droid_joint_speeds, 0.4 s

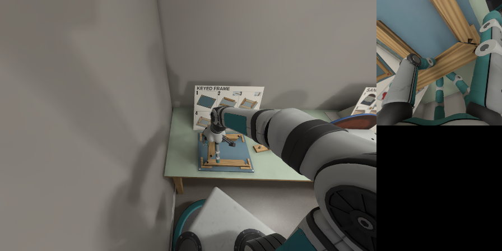R joints -50 11 121 -1 43 -71, 356 353 112, 7 7 -100, -53 85 2, 32, tips 0 -25 146, 108 -35 134, 13 20 146, -13 20 145, -105 -34 136. Torso joints 617. Base. Camera -1 235 735, 47 37 -80, 62 -78 0

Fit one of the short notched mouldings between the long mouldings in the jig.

[-0.11, 0.31, -0.15, -0.02, 0.02, -0.03, 0.89, 0.000, 0.000, 0.000, 0.000, 0.000, 0.000, 0.000, 0.000, 0.000, 0.000, 0.000, 0.000, 0.000, 0.000, 0.000, 0.000, 0.000, 0.000, 0.000]
